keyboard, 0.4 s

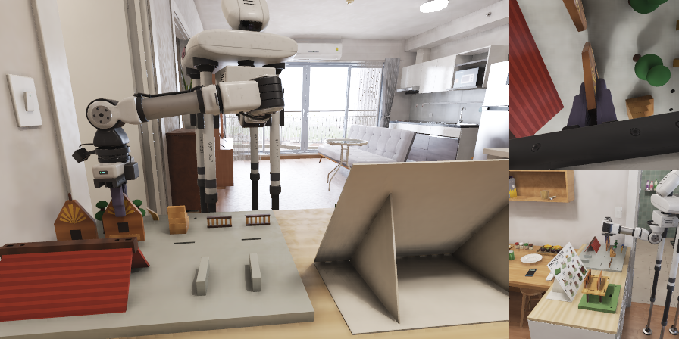R -320 229 565, 0 100 0, -9 0 100, 8. Base. Camera 344, 0 23 97, 100 1 0

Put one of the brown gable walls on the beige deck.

> d50 r28 w4 q5 x8
